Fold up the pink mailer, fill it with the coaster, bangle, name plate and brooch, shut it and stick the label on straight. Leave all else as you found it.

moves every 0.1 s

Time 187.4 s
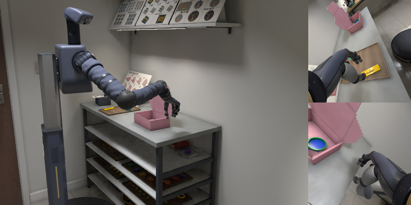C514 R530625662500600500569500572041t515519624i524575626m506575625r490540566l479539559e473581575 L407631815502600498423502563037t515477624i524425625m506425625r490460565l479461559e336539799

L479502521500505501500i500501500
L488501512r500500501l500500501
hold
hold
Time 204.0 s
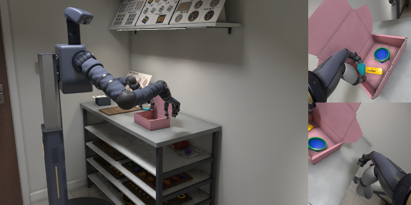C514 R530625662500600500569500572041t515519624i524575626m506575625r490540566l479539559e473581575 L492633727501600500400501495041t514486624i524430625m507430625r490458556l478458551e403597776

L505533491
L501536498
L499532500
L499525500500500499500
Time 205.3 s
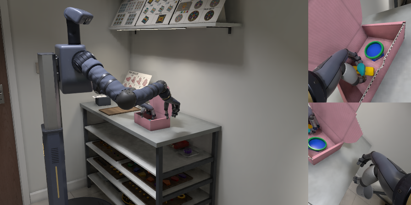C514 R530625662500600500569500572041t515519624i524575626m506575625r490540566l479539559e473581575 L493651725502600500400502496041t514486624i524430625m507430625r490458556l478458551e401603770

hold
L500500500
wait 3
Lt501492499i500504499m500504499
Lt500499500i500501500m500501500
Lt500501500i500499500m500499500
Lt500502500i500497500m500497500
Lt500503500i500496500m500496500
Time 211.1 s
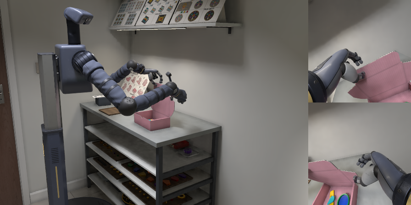C514 R539605687473560575594500534037t515521624i524572625m506573625r490540566l479539559e473591586 L510588735544589507423542452025t515472623i523432625m507433625r490460565l479461559e417591770

L500512499t500496500i500503500m500503500
L500506500t501487497i500507499m499507498r500499498l500499498
Lt500498500i500501500m500502500r500500501l501500500
Lt501492498i500504499m500505499r500500499l501500499
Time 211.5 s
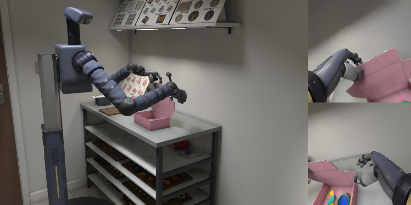C514 R539605687473560575594500534037t515521624i524572625m506573625r490540566l479539559e473591586 L510591735544589507423542452013t516465623i523437625m506437624r490460565l479461559e416592770

Lt499504502i500501501m500501501r500500502l500500501
Lt499501502i500502501m500503501l500500501
Lt499501502i500502501m500503501
Lt500497500i500505500m500504500
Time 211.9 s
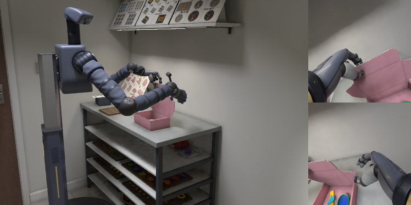C514 R539605687473560575594500534037t515521624i524572625m506573625r490540566l479539559e473592586 L510591735544589507423542452011t515466625i523439626m506441625r490460566l479461560e416592770

Lt500494500i500506500m500505500
Li500506500m500505500
Lt500495500i500506500m500505500
Lt500499500m500505500
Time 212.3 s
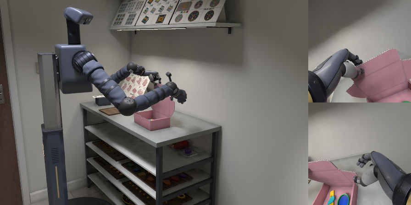C514 R539605687473560575594500534037t515521624i524572625m506573625r490540566l479539559e473592586 L510591735544589507423542452002t515462625i524445626m506446626r490460566l479461560e416592770

Lt501489496i499505498m500504498r500500499l500500499
Lt502478491i498510495m499508495r500500497l500500497
L499501500501500499500t504470485i497513493m499511492l501500497
L498501499503500495500t503472487m499511493r500500497
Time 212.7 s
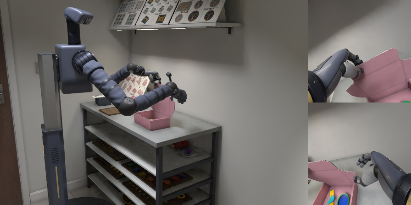C514 R539605687473560575594500534037t515521624i524572625m506573625r490540566l479539559e473592586 L510591735545589507423542452000t515460624i524446625m506447625r490460564l479461557e416593770

L496502498506500490500i496514494m499512493r500500497l501499497
L494503497508500487500m498513493e487508504
L493504496509500485500r500500497e485509504
L494505497509500484500r500500497l500500498e484510502
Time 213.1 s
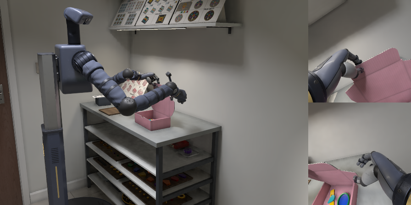C514 R539605687473560575594500534037t515521624i524572625m506573625r490540566l479539559e473592586 L508592734562576518434563459000t515459624i523445625m508446625r490460560l479460554e410596771

R500500501 L494505497509500484500
L494506497510500485500r500499497l500500498
L494506496510500485500
R500500500 L493508496510499484500
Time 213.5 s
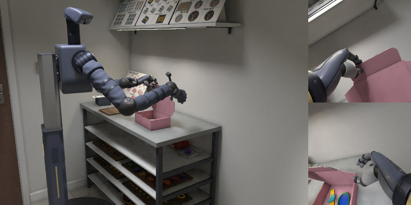C514 R539605687473560575594500534037t515521624i524572625m506573625r490540566l479539559e473592586 L506592732577557528451582469000t516459624i523444626m509446625r490459557l479460552e404601771

L491511495509500484500i498517493m496514492r499499499l500499499e487509498
L490514494509500484500e488508498
L490518494509500485500e490508496
L491523494509500487500t502475488i495516493r500499499l500499499
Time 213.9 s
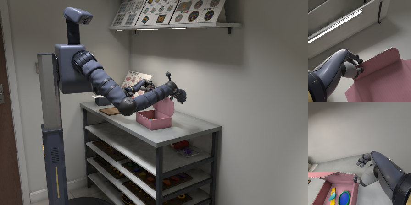C514 R538604687473560575594500534037t515521624i524572625m506573625r490540566l479539559e473592586 L501596730588533534472594481000t516458623i526445626m501446625r490458557l478459551e399604770

L493526495507500490500
L497527497505500493500
L500524499504500495500t502482492i498512495
L501515500503500496500t501493498i500503499m502504499
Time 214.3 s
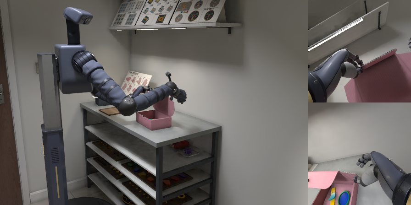C514 R538604687473560575594500534037t515521624i524572625m506573625r490540566l479539559e473592586 L499604728591519536483598490000t514460624i524447625m501446625r490457556l478458551e397607767

L501506500501500498500t501500499i501498500m500499500
L501500500499500501500t501500499i500496500m499498500
L500496499498500503500t500498499i500499500m499500500
L499495499497500504500t500500499i500499500m500501500
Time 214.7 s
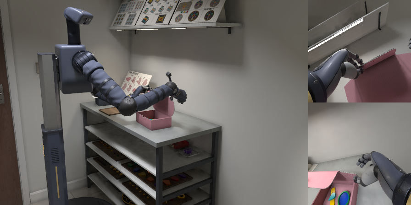C514 R539605687473560575594500534037t515521624i524572625m506573625r490540566l479539559e473592586 L499603728591521536482598489002t515459623i524443625m500442626r490457556l478458551e396607767

L498495499497500504500t500507501i500494500m501495500r500502502l500501501
L499497500t500510501i500491500m503491499r500501503l501502505
Lt500509501i500492500m505491499r500501507l500502504
L501500500500500501500i499495500m506494499r500501506l501502504
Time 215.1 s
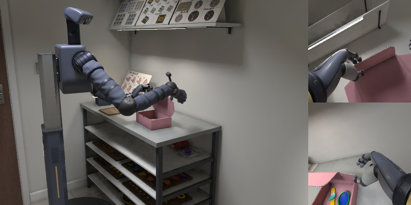C514 R539605687473560575594500534037t515521624i524572625m506573625r490540566l479539559e473592586 L499602728590524535479597487021t515469624i525433626m504433625r490459561l478460555e396607767

Lt500503500m505497499r500500504l500501505
L500500500i498501499m504499499r500500502
Lm503501499r500500502
Li499503499m500503500r500500502
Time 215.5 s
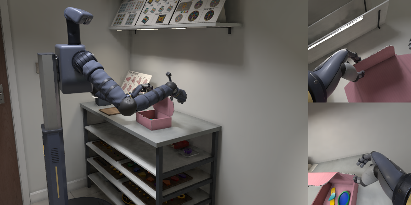C514 R539605687473560575594500534037t515521624i524572625m506573625r490540566l479539559e473592586 L499602728590524535479597487024t515470624i523432625m509431624r490460565l478461559e396607768

L500500501i500504500m498503501
L500501502500499500500i500505500m499503501r500500501
Lm498503501
Li500505499
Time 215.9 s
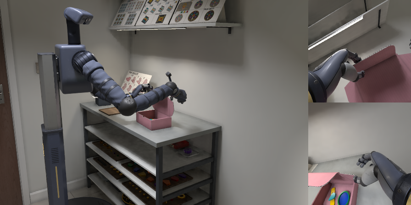C514 R539605687473560575594500534037t515521624i524572625m506573625r490540566l479539559e473592586 L499602728590524536479597487022t515471624i523434626m507433626r490460566l478461559e396607767

hold
Li500504499m499502499
L500499500t500503500i500501499m500498499
L498495499498500503500i500500499m500497499
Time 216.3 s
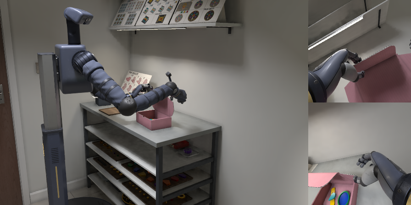C514 R539605687473560575594500534037t515521624i524572625m506573625r490540566l479539559e473592586 L499602728590525536478597486023t515472624i524435625m506434625r490460566l478461559e396607767

L497491498497500505500t500506500i500496500m500494500
L496489498497500506500i500496500m501497500
L494488497496500506500t500505500i500494500m501496500
L491486495496500505500i500495500e500498503
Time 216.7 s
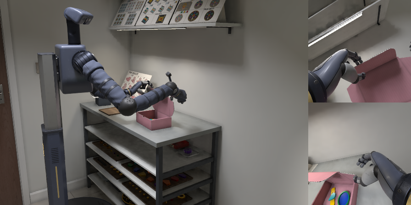C514 R539605687473560575594500534037t515521624i524572625m506573625r490540566l479539559e473592586 L497597727587535534470593480034t515478624i524429625m507428625r490460566l478461559e395607768

L489486494497500505500
L489486493498500505500i500499500
L489488495497500504500
L491494501495501503500
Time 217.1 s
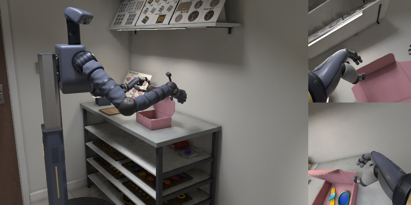C514 R539605687473560575594500534037t515521624i524572625m506573625r490540566l479539559e473592586 L492592724585542532464590477037t515479624i524427625m507427625r490460566l478461559e395607768

L492500510493501503500
L491504517489502504500
L489506522486503505500e480492520
L487507524485503505500e478488523
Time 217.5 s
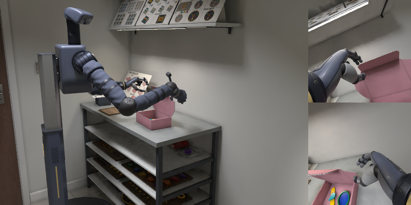C514 R539605687473560575594500534037t515521624i524572625m506573625r490540566l479539559e473592586 L487594732582553520457582462037t515479624i524427625m507427625r490460566l478461559e388605774

L487506524485503506500
L487506523484503506500
L487507524484503506500
L488507524485503506500
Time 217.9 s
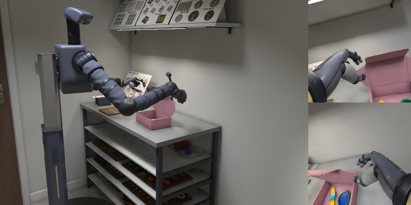C514 R539605687473560575594500534037t515521624i524572625m506573625r490540566l479539559e473592586 L481598742578563502448566446037t515479624i524427625m507427625r490460566l478461559e376599784

L487507524485503506500
L487507524485503505500e473472523
L488507524485503505500
L488507524484503506500
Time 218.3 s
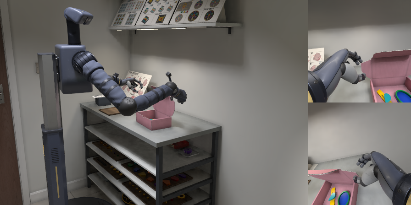C514 R539605687473560575594500534037t515521624i524572625m506573625r490540566l479539559e473592586 L475601751572567483441548435037t515479624i524427625m507427625r490460566l478461559e364587793

L491507523484503506500
L499506521485503506500
L509505519485503506500
L519503516485503506500
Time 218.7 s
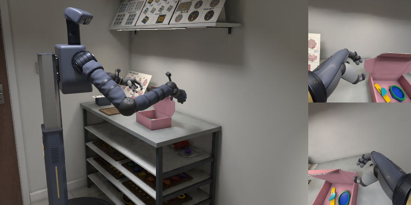C514 R539604687473560575594500534037t515521624i524572625m506573625r490540566l479539559e473592586 L476604760565566463434525429037t515479624i524427625m507427625r490460566l478461559e358576798

L526502514485503506500
L528503512485503506500
L526503511486503506500
L519501508489502504500e517491504
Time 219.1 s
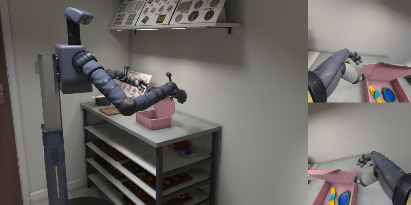C514 R539605687473560575594500534037t515521624i524572625m506573625r490540566l479539559e473592586 L488605764558561446430504429037t515479624i524427625m507427625r490460566l478461559e366574800

L512500506493501502500e511492503
Le505499500
hold
hold
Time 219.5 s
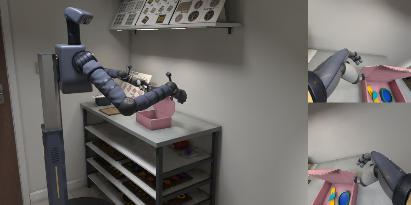C514 R539605687473560575594500534037t515521624i524572625m506573625r490540566l479539559e473592586 L490605765557560443429500430037t515479624i524427625m507427625r490460566l478461559e368572801

L500500500
R499501501500501500500t500501500i500499500m500499500 L503501500500500501500i500499500
R498505505500504500500t500506499i500497499m500497499r500500499l500500499 L512504499500503501500t501494499i500502500m500503499l501500500
R496508510500505500500t500504500i500496500m500496500r499500500l500500501 L519508496501504500500t500496500i500504500m500504500
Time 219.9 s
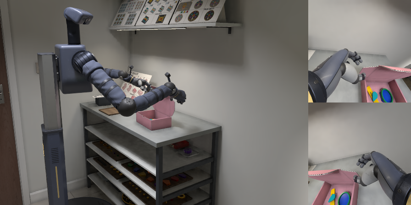C514 R538606688476560576595500530032t515524624i524570625m506571625r490540566l479539559e472592586 L493606765555560442427500431033t515476624i524428625m507429625r490460566l479461559e371573800

R495511514500503500500t500505499m500497499r500500499l500500499 L517511492501503500500
R495512516t500498500i500501500m500500501r500500501l500500501 L512512489t500498501i500503501m500504501
R495511514t500501500i500499500m500499500 L509510490i500503500
R496507510t501510498i499494499m500495499r500500498l500500499 L506508492t500497500i500501500m500502500
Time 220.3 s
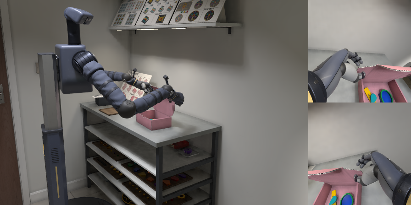C514 R536611695477560577596500529028t515525624i524569625m506569625r490540566l478539560e472596590 L498611760553561441426500433026t515474625i524432625m507433626r490460566l479461559e378577798

R498504504t500503501i500497500m500497500r500500499l501500500 L503504496t500499500i500501500
Rt500506499i500497499m500496499l500500499 Li500501500
R500500500t499496502i500501501m500501501r500500501
Rt500502500i500499500m500499500 Lt500495500i500505500m500505500
Rt500498501i500501501m500501501l500500501
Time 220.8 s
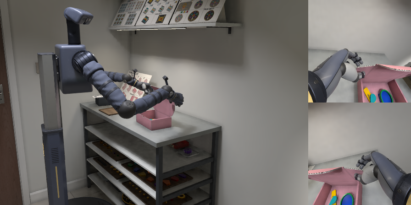C514 R536611695477560577596500528021t515529624i523566625m506565625r490540566l478539559e471596591 L499612760553561441426500433023t515472625i524434625m507434625r490460566l479461559e379579797

Rt500505500i500495500m500496500 Lt500495500i500504500m500505500
Rm500496500 Lt500495500i500505500m500505500
Rt500505500i500494500m500495500 Lt500496500i500505500m500505500
Rt500504500i500495500m500495500l501500500 Lt500495500i500505500m500505500
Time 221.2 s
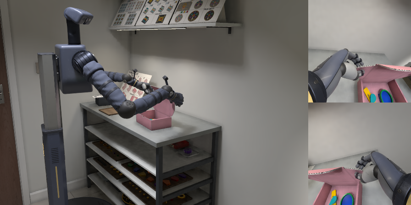C514 R536611695477560577596500528013t515533624i524561625m506562625r490540566l478539560e472596591 L499612760553561441426500433011t515466625i524439625m507440625r490460566l479461559e379579797

Rt500504500i500495500m500495500 Lt500495500i500505500m500506500
Rt500504500i500494500m500495500 Lt500495500i500505500m500505500
Rt500504500i500494500m500495500 Lt500495500i500505500m500505500
Rt500505500i500494500m500495500 Lt500497499i500502500m499502499
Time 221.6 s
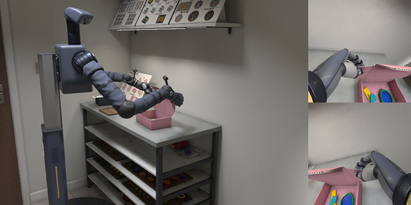C514 R536611695477560577596500529002t515538625i524554626m506556626r490540566l479539560e472596591 L499612760554561441426500433001t515462625i524446626m507445626r490460566l479461559e379579797

Rt500504499i500498499m500498499 Lt501488495i499504498m499507496r500500499l500500499
Rt501513495i498494497m500494497r500500498l500500498 Lt502479491i498508496m499511494r500500497l500500497
Rt502522490i497490495m499490494r500500497 Lt503474488i497510495m499514492l501500497
Rt503526488i497490494m499489494l501500497 L500500500t503476489r500500497
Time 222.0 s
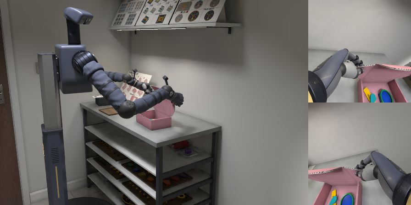C514 R536611695477560577596500529000t515539624i523551626m506554625r490540564l479539558e472596591 L499612760553561441426500433000t515460624i523448625m508446626r490460563l479461557e379579797

R499500500500502500500t503527488i498490495m499488494r500500497 L499500500500498500500t503476489r500500497l501499498
R499501499500506500500i497488494r500500497l501501497 L498500499500494500500i498510496l500500498
R497501498500510500500 L497501498500490500500r500500497l500500498
R495502498500514500500r500500497l500500498 L496501497500486500500m496514493r500500497l500500498e499517490
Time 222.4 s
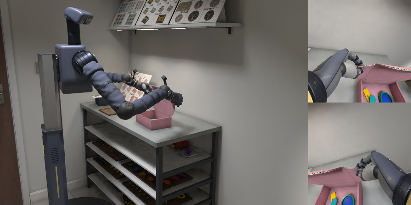C514 R535611695484560578598500520000t515540624i522552625m506554625r490540561l479540555e469598591 L498612759558561446432500427000t515460624i523448625m509446625r490460560l479461555e378583795

R495502498500516500500l500500498 L496502496500483500500
R495503499500517500500t504525489m499487493r500501497l500500498 L497502496500483500500m496514492r500499498l500499498
R494503499500518500500 L497503495500483500500
R492503500499518501500m498486492l500501498e479522518 L496503493500482501500
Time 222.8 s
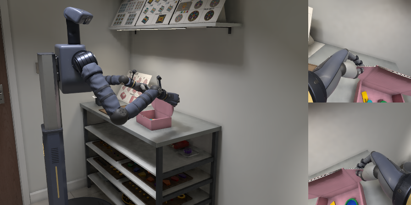C514 R534611694504560580600499495000t515541624i522552625m508555626r490541558l479540553e460607595 L497612758570560463453501412000t515459624i523448625m510445626r490459558l479460552e379592789

R490503501499518501500 L495503491499482501500i498509496m495516491r499499499l500499499
R490503501500517500500m497484492r499501499 L496503490500483500500
R489504502500517501500 L496503488500483500500t504477490m495518490r499499499l500499499e517519478
R489504502500518501500 L496503487499483501500
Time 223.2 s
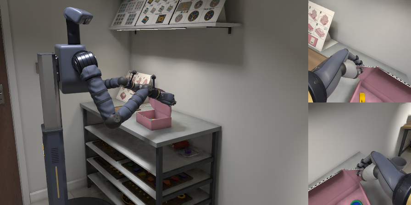C514 R530611694525560576595499470000t512541624i522551625m500556626r490541557l479541551e451616605 L495612756578560483478501402000t514459624i523448625m509445626r490458557l478459551e385601780

R489505503500518501500t508525489i499489495r500501499l500501500 L497503486500483501500
R486505507499517501500e481511531 L499503483500483501500
R483505511499517502500e488507528 L501503479500483501500t506477490r500499499
R482505515500516501500e494503525 L503503476500485501500
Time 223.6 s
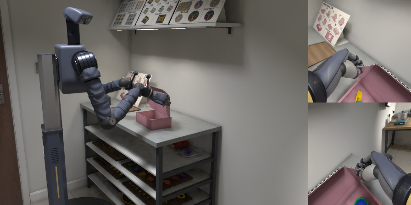C514 R524612695544560567584500445000t514540624i523552626m501553625r490542556l478542551e443621617 L493612750580560504505501400000t514459624i523447625m506446626r490458556l478458551e394608768

R483506515500512501500e496502519 L504505475500488500500
R482509508500507501500t504525489i496485494m504490494r500501499e492503508 L498508478500493500500m499514492e508512472
R481513500 L491513483e491515476
R480517496502500499500 L486517486500500498500t502475489m499511493e479517480
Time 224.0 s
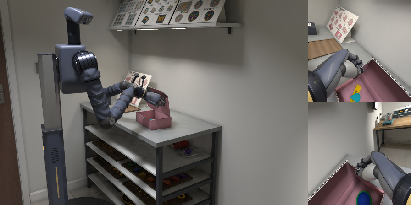C514 R517614697552560561576500435000t518541624i522555627m506552625r490543556l478542551e439622620 L491614743579559515518501402000t517460624i523446625m506448625r490457556l478458551e398613756

R482519494505500496500t499524489i498482492 L485520488500501495500e473515485
R484522494508499494500 L486523489501502491500
R485524494510499492500 L487525490502501487500t500476489i498512495m501510495
R486525495511499491500t496525488i493485493m498491495 L488526491502501486500
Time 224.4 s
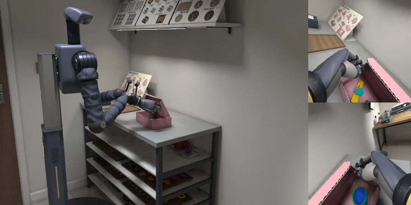C514 R510622693559547566575500434000t520539625i528553626m507552624r490543556l478542551e428623610 L484622738587546517519501402000t518460624i523446625m505449624r490457556l478458551e385618752

R487524496510498492500 L489526493502502488500
R490521497506498495500 L492522495501503493500
R494517497503498498500 L495516497500502497500t498476489i497511495m498512493
R498510498 L498509498
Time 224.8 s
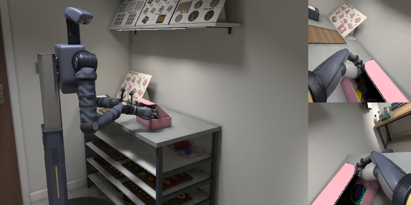C514 R507629691561534571576500435000t517539624i524553626m506552624r490543556l478542551e420623604 L480630737592534518518501402000t517460624i524447625m506447625r490457556l478458551e378620751

hold
hold
Rt499524490i496487495m499492496 L500501499t499484494i499507498m502508496
Rt499521492i497489496m499494497 L500499499t500496499i500501500m501502500
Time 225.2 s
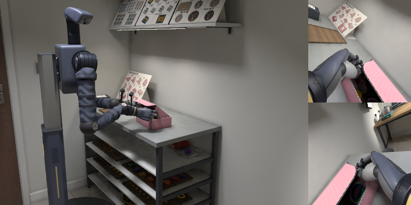C514 R506630691561533572576500435000t516539625i524552626m506552624r490543556l478542551e420623603 L480630737592534517518500402000t516461624i524447625m505448625r490457556l478458551e378620751

Rt498518493i497490496m500495498 Lt500501500i500499500m500499500
Rt498517494i498491497m500496499 Lt500502500i500498500m499498500
Rt498516495m500497499 Lt500503499i500496499m499496499
Rt497515495i498492497m499498499 Lt500505500i500495500m499494500r500500501l500500501
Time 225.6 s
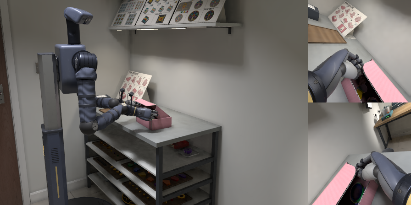C514 R506630691561533572576500435000t516538625i525553626m506552625r490543556l478542551e420623603 L480630737592535517518500402005t516464624i524443625m504445625r490457556l478458551e378620751

Rt497514495 Lt499505500i500493500m501493500r500502504l500501504
Rm500498499 L501500500i500496500r500501503l500501503
Ri497493497 Li500498500m502497500r500502506l501502505
Rt497513495 Lt499502500i500498501m502497501l500500503
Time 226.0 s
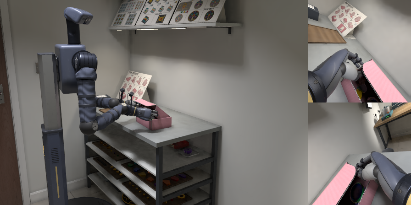C514 R506630691561534572576500435000t516538625i524553626m506552625r490543556l478542551e420623603 L480630737592535516517500402015t515468625i524438625m505438625r490459561l478460555e378620751

L498500500m501498500r500500504l500500503e500499504
Rm500499499 L495500499t500503500i500497500m501497500r500500502l500500502e497500503
L490501498r500500502e489503497
L484501498t500503500i500497500m500497500r500500502l501500501e480504493
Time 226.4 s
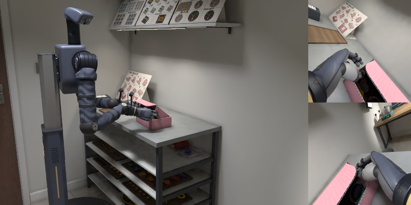C514 R506630691561534572576500435000t516538625i523553626m507553625r490543556l478542551e420623603 L477630736592535516517500402021t515471625i524435625m506435625r490460565l478460558e376620751

L475499497501501501500t500503500r500500502l501500501e474502498
L468497497502502502500t500504500i500497500m500497500e473498505
L473493501504504504500e479495513
L483489505507506507500t500503500i500497500m500497500l500501501e487492519
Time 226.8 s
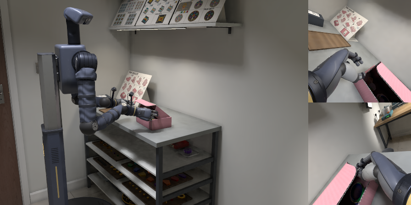C514 R506630691561534572576500435000t516538625i524553626m507553625r490543556l478542551e420623603 L465628735591539514512506401028t515475625i524432625m506432625r490460566l479460559e365620753

Ri499493498 L491487507510508509500
L494486509511509510500t500503500i500497500m500497500
L495485510511509511500
L495484509510509511500t500503500i500497500m500497500
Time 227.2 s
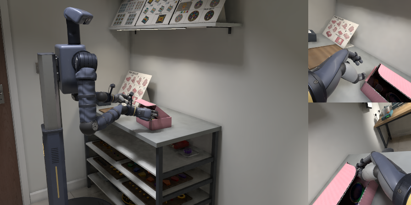C514 R506630691561534572576500435000t516538625i524553626m507553625r490543556l478542551e420623603 L461622739585552509497522403034t515478625i524429625m506429625r490460566l478461560e362615763

L496484508510509511500
L498484507511509511500t500503500i500497500m500497500
L502484503511509510500e509489517
L506484499510509510500t500503500i500497500m500497500e515491513
